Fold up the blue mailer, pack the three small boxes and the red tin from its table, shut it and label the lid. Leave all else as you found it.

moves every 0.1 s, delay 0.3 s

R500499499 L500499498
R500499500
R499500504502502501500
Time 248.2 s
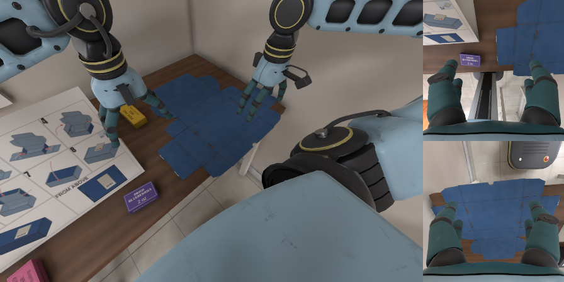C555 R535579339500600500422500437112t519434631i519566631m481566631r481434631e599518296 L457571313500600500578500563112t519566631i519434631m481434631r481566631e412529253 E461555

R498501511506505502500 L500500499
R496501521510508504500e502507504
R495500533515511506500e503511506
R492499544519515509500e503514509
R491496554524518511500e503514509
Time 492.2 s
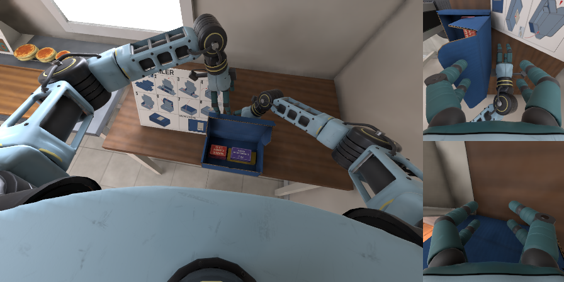C566 R533668348463593506591538484049t518467631i519533631m481533631r481467631e587587282 L511613340524597496517500598085t519550631i519450631m481449631r481550631e428567312 E506566

R498499491 L512525452501500509500
R497500487 L513528454501500509500
R496500484 L514531456501500509500
R496499485 L513533460502500508500
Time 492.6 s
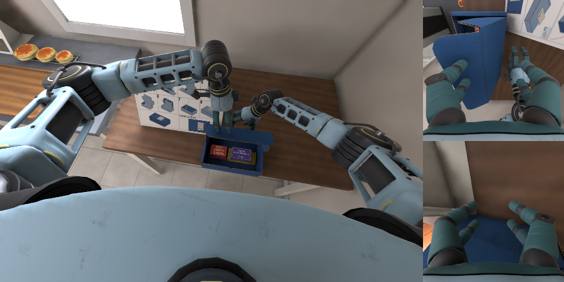C566 R533668348463593506591538484049t518467631i519533631m481533631r481467631e587587282 L513620326517598497518500598084t519550631i519450631m481449631r481550631e428570311 E506566

R497499490 L512534466502500507500i500499500
L509534472501500506500i500499500
L507533477501500505500
L505533483502500503500
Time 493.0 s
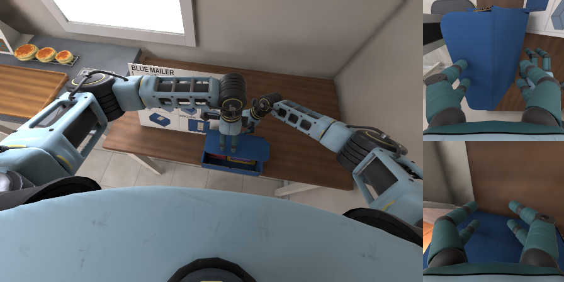C566 R532668344463593507591538484049t518467631i519533631m481533631r481467631e590587280 L516630312507600498518500598084t519550631i519450631m481449631r481550631e436574310 E506566

L503531491504500501500
L502529500505500500500
L502525510507500499500
L503523517506500498500i500502501m500502501
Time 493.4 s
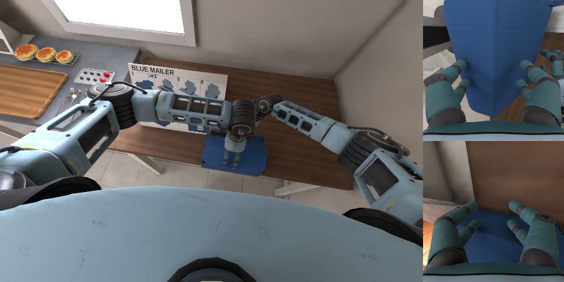C566 R532668343463593507591538484049t518467631i519533631m481533631r481467631e590588280 L519640304501600499518500598086t519550631i519448631m481449631r481550631e443579308 E506566

L503521523503500499500i500503501m500503501
L502517521i500505501m500504501
L501510514m500506501
Li500507501
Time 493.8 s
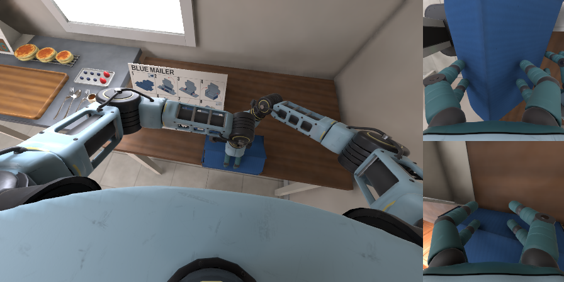C566 R532668343463593507591538484049t518467631i519533631m481533631r481467631e590588280 L520650306500600505518495598088t519550631i519446631m481447630r481550631e445582307 E506566

Li500508501m500507501
Rm500500501 Li500508501m500507501
Li500509501m500507501
Lm500507501
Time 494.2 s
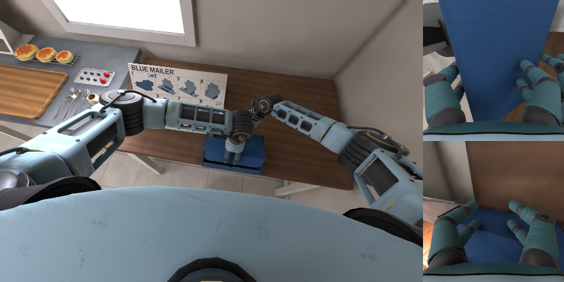C566 R531668343463593506591538484049t518467631i519533631m481533631r481467631e590588280 L521654311501600505518495598089t519550631i519446631m481446631r481550631e446582306 E506566

Li500508501m500507501
hold
Li500507501
hold
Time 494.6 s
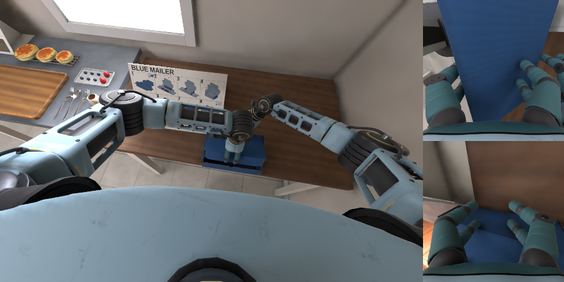C566 R532668343463593506591538484049t518467631i519533631m481533631r481467631e590588280 L521654311501600506518494598086t519550631i519448631m481449631r481550631e446582307 E506566

hold
L499500501
Rm500500499 L499504503
L498508504501499500500m500504501
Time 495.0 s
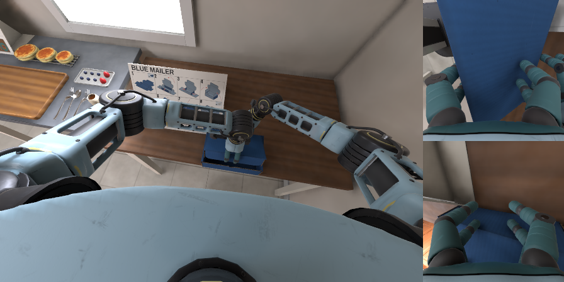C566 R532668343463593506591538484049t518467631i519533631m481533632r481467631e590588281 L521654311501600506518494598084t519550631i519450631m481450631r481550631e446582307 E506566

L498510501504499499500
L497511497506499499500m500503500
L497510492507500498500i500505500m500503500
L497510490506500499500
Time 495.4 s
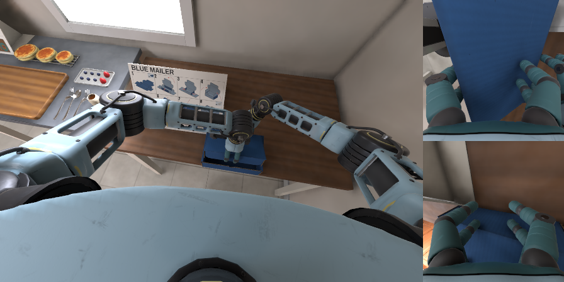C566 R532668343463593506591538484049t518467631i519533631m481533631r481467631e590588281 L521655312501600506518494598084t519550631i519450631m481451631r481550631e446583306 E506566

L497509490500500500500
L497508491493500501500m500502500
L498509493488500502500t500496501i500503501r500495501
L498510495486500502500t500494501m500501500r500493502
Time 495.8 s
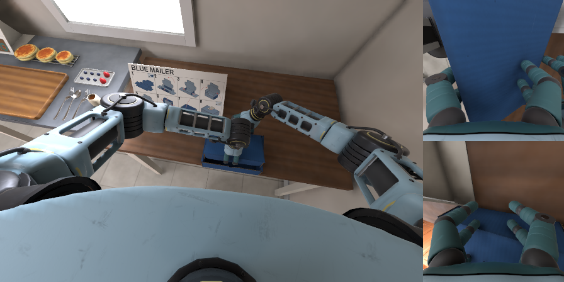C566 R531668343463593506591538484049t518467631i519533631m481533631r481467631e590588280 L520658310502599513517487598086t519553631i519451631m481451631r481553631e445584305 E506566

L498510496487500502500t500495501i500505500m500503500r500493502
R499498501m500500501 L498508498488500502500t500492502i500510501m500509501r500488503
R500494507 L499507499t500486502i500518500m500517501r500481502
R501488514t500505500i500495500m500494500r500505500 L499504499t500483502i500522500m500521500r500476502
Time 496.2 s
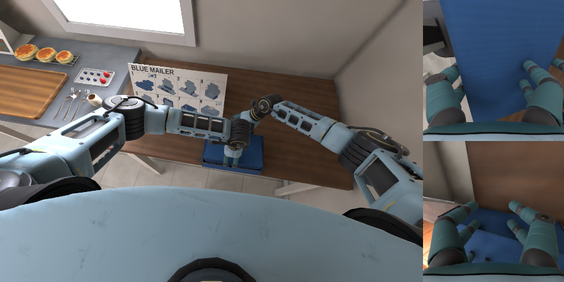C566 R532668343463593506591538484049t518467631i519533631m481533631r481467631e590588280 L520661308501600505517494598091t519556630i519449631m481449631r481556630e446585305 E506566

R502482518500501502500m500490500 L498501499t500486502i500517501m500516501r500481502
R505479518500503506500t500505500m500495500r500505500 L498495499t500492502i500506501m500506501r500490502
R513477512501508518500t500505500i500495500m500495500r500505500 L498487499t500498501i500499500m500498500r500497501
R521476505501515529500t500505500m500497500r500505500 L497477498i500497500m500497500r500499501
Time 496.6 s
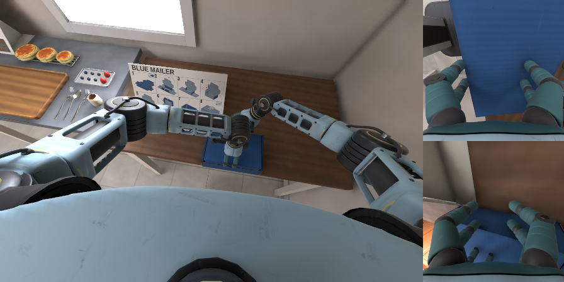C566 R532667346463593507591538484048t518468631i519532631m481532631r481468631e590587282 L520662308500600500517500599092t519557630i519448631m481448631r481557630e447586305 E506566

R527477498503522538500i500495500m500497500 L490463499495500498500m500497500
R529479493504526541500t500503499m500495499r500504499 L481452500495501495500
R529480487506530540500t500507498i500490498m500489497r500510497 L470444503495501491500m500499500
R527481483507533537500t501500500i500499500m500500499r500501500 L461441506494501488500
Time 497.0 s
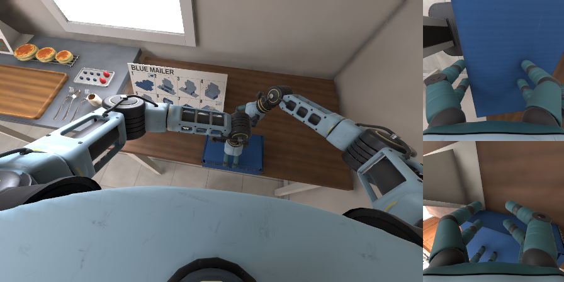C566 R534660349450586510583551477035t518475631i519526631m481525631r481474631e593586278 L520658307500600497517503598089t519553631i519448631m481448631r481552631e446584305 E506566

R526481478506535536500t500498501m500503501 L457438507495500486500
R525481476506533533500 L457437506497500486500
R519486481504524524500 L458435504499500487500
R512493488 L459436503501499487500
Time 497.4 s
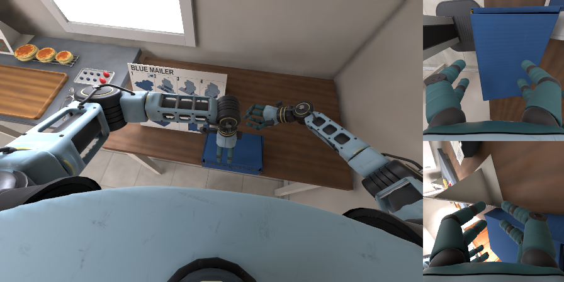C566 R542652347424556534543582461023t518480630i519520630m481518630r481481630e603592260 L512642308508599492518506598090t519553631i519447631m481447631r481553631e431579308 E506566

R505498495501506506500 L461441503503499488500e444471479
L465449503503498489500
L475465502502499493500
hold
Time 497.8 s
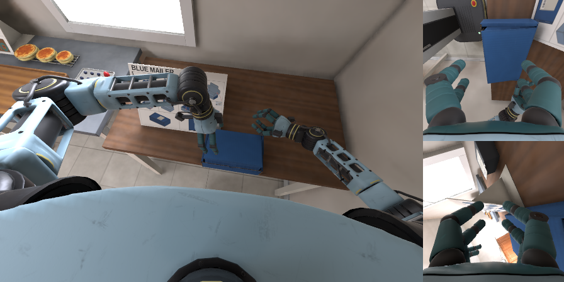C566 R549647342425532558506591458030t518477631i519523631m481523631r481477631e606597242 L499621311524597491518504598090t519553631i519447631m481447631r481553631e411571305 E506566

R500499499
hold
hold
hold
